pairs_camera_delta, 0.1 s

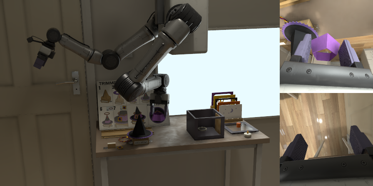R -532 -152 1673, -47 87 14, -12 -22 97, 94. L 102 106 1673, -4 100 5, 96 5 -28, 61. Base. Camera 628, -3 -97 -23

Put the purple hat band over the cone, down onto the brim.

R: position x=+0 y=+0 z=+0 | L: position x=-26 y=-28 z=-15 rotation rx=+0.1 ry=-5.7 rz=-1.8 grip=-2
